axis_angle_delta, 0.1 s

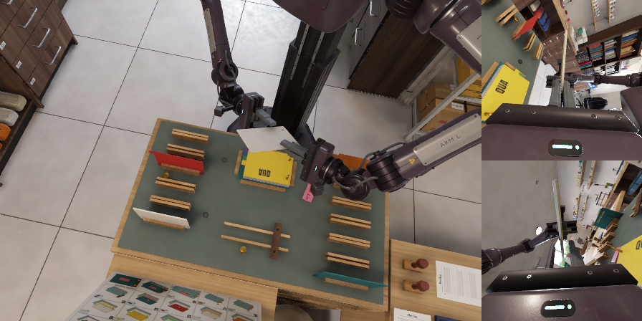R 333 120 173, 24 89 38, 43 25 -87, 26. L 368 194 212, 5 -97 -26, -44 -25 86, 3. Base. Camera 770 323 988, -34 -22 -91, -65 76 6

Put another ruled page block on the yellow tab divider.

right position: 0.0 0.0 0.0; rotation: 0.69 -0.73 -0.01 0.4; gripper: 0.0
left position: 0.0 0.0 0.0; rotation: -0.99 -0.15 0.03 0.1; gripper: 0.0
base: 0.0 0.0 0.0
